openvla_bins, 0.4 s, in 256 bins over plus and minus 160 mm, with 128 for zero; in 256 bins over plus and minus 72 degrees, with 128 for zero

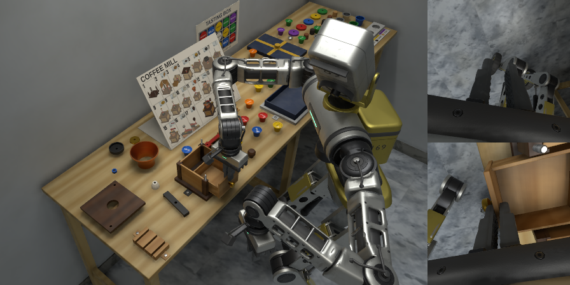R 49 109 1386, 0 71 70, -77 -45 45, 5. L 102 281 1082, 0 71 70, -35 -66 67, 18. Base. Camera 1140, 0 -71 -70

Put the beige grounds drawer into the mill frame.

110 122 143 128 128 128 1 128 128 128 128 128 128 41 128 128 128
